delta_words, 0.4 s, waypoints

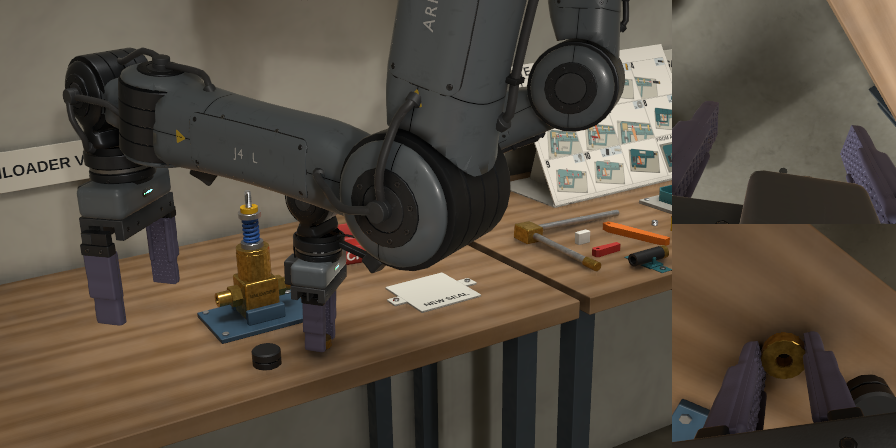R -51 552 1114, -5 100 1, -32 0 -95, 30. L -220 350 829, 0 100 0, 34 0 94, 94. Base. Camera 1421, -2 33 94, 100 5 0

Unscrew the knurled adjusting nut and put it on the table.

R down 5 near 1 tipaway 0 open 18 L right 0
